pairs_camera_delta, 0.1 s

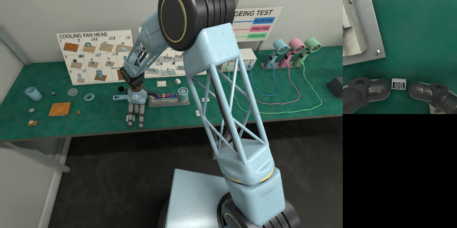R -172 -32 963, 0 56 83, -16 82 -55, 23, tips 0 -24 158, 30 125 157, 0 21 160, -30 123 159. Camera 796, 0 -55 -83

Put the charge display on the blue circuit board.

position x=+0 y=+0 z=+0 grip=-9 thumb thumb_x=+0 thumb_y=+5 thumb_z=+0 index index_x=+0 index_y=+0 index_z=+0 middle middle_x=+0 middle_y=-5 middle_z=+0 ring ring_x=+0 ring_y=+3 ring_z=-2
